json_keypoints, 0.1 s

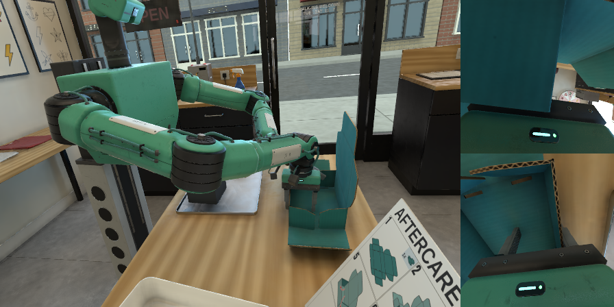R 622 -6 16, -3 0 -100, -100 -5 3, 69. L 681 142 51, 83 8 -55, -10 99 0, 3. Base. Camera 699 -760 525, -34 86 -38, 94 32 -11
{"right": {"points": [625.5, -6.8, 135.8, 666.4, -4.2, 14.5, 577.1, -8.3, 17.3]}, "left": {"points": [581.9, 132.3, 117.9, 680.2, 153.9, 51.4, 682.5, 131.0, 51.4]}, "base": [0.0, 0.0, 0.000]}

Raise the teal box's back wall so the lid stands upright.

{"right": {"points": [628.8, -7.8, 125.7, 666.5, -6.1, 3.3, 577.2, -9.2, 8.5]}, "left": {"points": [575.9, 130.6, 110.6, 674.3, 152.7, 44.4, 676.7, 127.5, 44.5]}}
